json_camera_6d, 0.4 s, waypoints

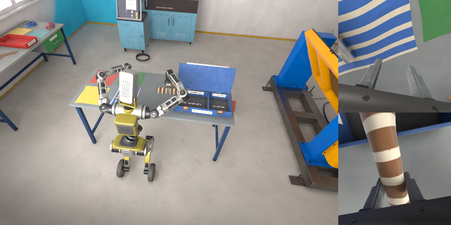R -3 -231 1912, -3 68 73, -11 73 -68, 37. L -382 -313 2005, 14 69 71, 68 -59 44, 50. Base. Camera 1386, 2 -68 -73
{"right": {"position": [-0.003, -0.231, 1.912], "rotation": [0.994, 0.095, -0.053, -0.105, 0.726, -0.679], "gripper": 0.037}, "left": {"position": [-0.382, -0.313, 2.005], "rotation": [-0.720, -0.415, 0.556, 0.679, -0.588, 0.440], "gripper": 0.050}, "base": [0.000, 0.000, 0.000]}

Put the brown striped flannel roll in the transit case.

{"right": {"position": [0.143, -0.201, 1.893], "rotation": [0.991, 0.109, -0.079, -0.134, 0.722, -0.679], "gripper": 0.031}, "left": {"position": [-0.382, -0.313, 2.005], "rotation": [-0.720, -0.416, 0.555, 0.679, -0.588, 0.440], "gripper": 0.050}, "base": [0.000, 0.000, 0.000]}
